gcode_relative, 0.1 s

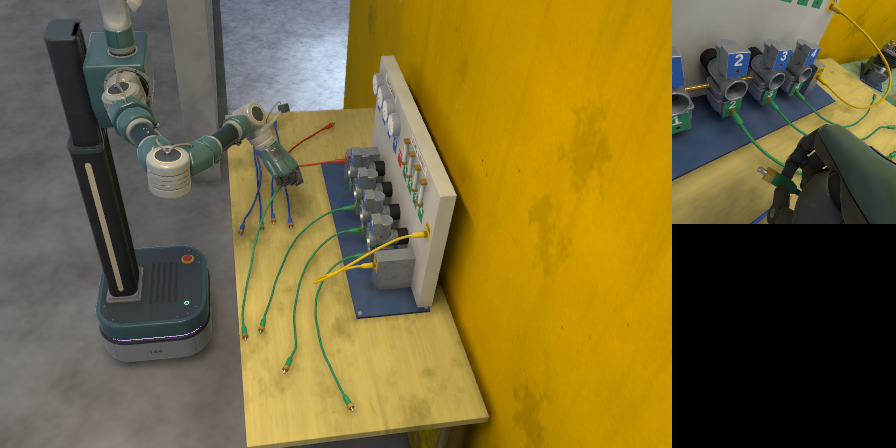R 493 -284 123, 23 15 -96, 53 -85 0, 0, tips 19 36 105, 19 56 107, 6 45 62, -10 43 56, -22 41 51. Base. Camera 348 -1707 1295, 14 72 -68, 99 -15 5

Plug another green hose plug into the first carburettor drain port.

G91 G1 X12.9 Y8.2 Z-9.8 A-0.1 B-0.1 C-4.2 S0.0
